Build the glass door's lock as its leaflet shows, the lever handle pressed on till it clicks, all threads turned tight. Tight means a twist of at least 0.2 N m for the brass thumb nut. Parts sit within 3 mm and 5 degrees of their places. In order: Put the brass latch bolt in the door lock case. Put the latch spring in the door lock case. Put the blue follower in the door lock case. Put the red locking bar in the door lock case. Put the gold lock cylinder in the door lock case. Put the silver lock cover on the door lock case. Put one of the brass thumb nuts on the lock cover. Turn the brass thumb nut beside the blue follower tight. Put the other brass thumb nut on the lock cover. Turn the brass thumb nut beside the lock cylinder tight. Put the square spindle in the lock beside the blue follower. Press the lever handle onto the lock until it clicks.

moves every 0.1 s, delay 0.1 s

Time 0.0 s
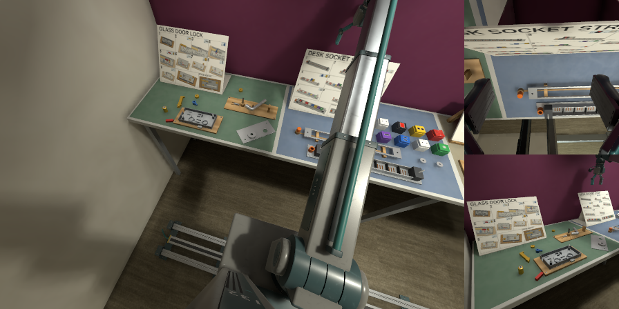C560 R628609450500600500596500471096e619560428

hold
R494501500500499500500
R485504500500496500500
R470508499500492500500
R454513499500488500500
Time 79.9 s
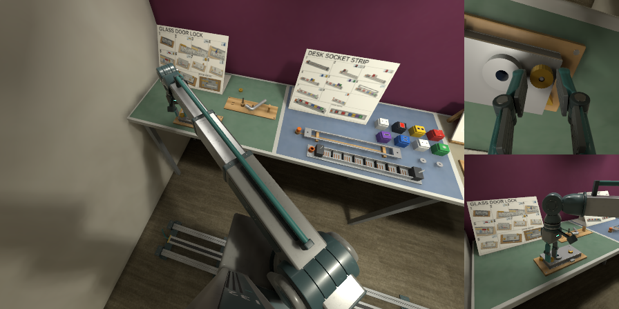C560 R433675414500600500400500497031e447619393

hold
hold
R500500500500501500469
R500500500500504500500
R500500500500514500500
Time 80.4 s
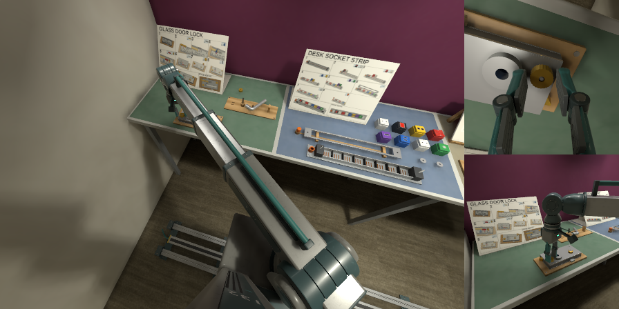C560 R433675414500600500400500496026e447619393

R500500500500526500500
R500500500500543500500
R500500500500556500500
R500500500500564500500
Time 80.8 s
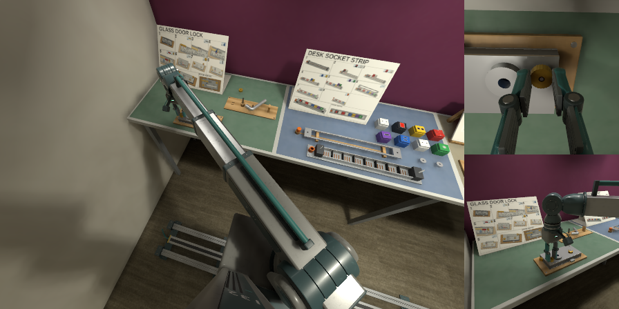C560 R433675414500600500409500541022e447619393

R500500500500567500500
R500500500500568500500
R500500500500569500500
R500500500500569500500
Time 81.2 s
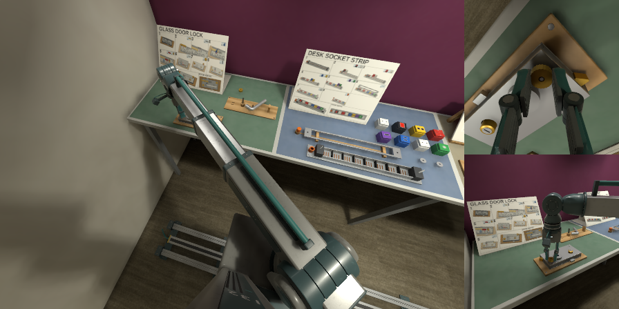C560 R433675413500600500458500591022e447619393

R500500500500569500500
R500500500500568500500
R500500500500568500500
R500500500500569500500
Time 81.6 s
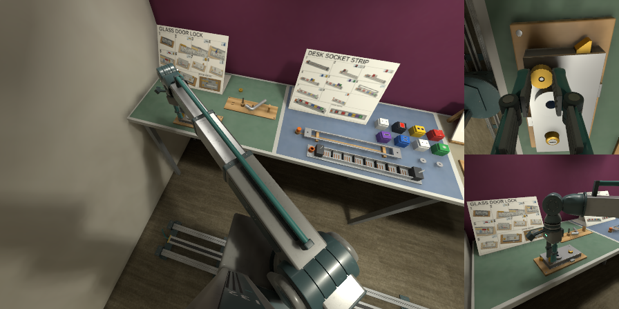C560 R433675413500600500550500587022e447619393

R500500500500569500500
R500500500500569500500
R500500500500568500500
R500500500500568500500
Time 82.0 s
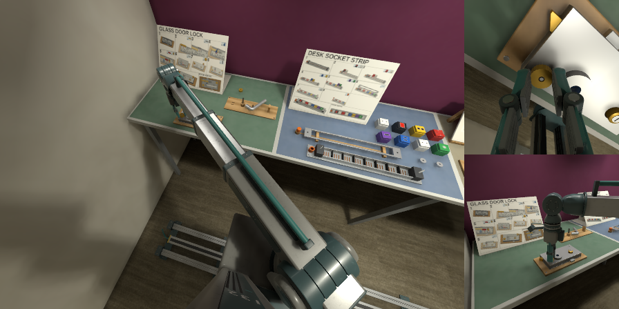C560 R433675413500600500598500520022e447619393

R500500500500569500500
R500500500500569500500
R500500500500569500500
R500500500500568500500
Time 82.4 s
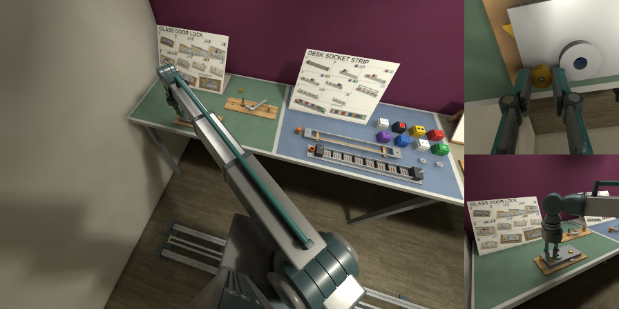C560 R433675413500600500580500440022e447619393

R500500500500567500500
R500500500500561500500
R500500500500552500500
R501500500500534500500
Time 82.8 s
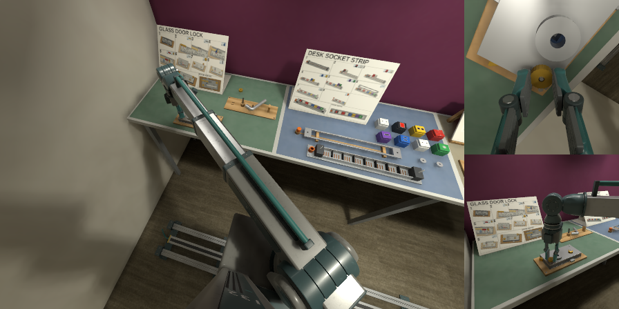C560 R433675413500600500517500402022e447619393

hold
hold
R500500500500501500500
hold
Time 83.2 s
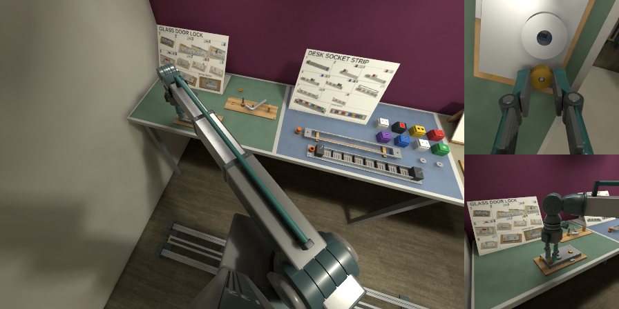C560 R433675413500600500503500400022e447619393

hold
R500500500500497500510
R501500500500493500509
R501500500500482500500
R500500500500469500500
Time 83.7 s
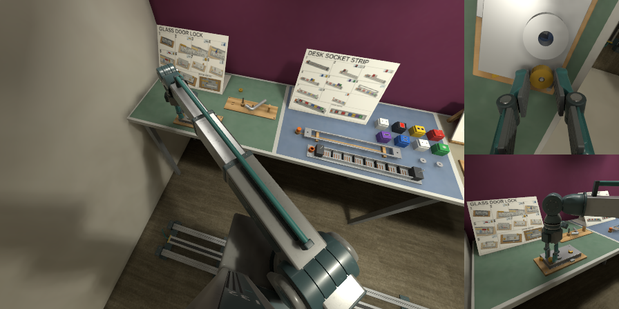C560 R433675413500600500512500401032e447619393

R499500500500454500500
R499500500500442500500
R500500500500435500500
R500500500500433500500
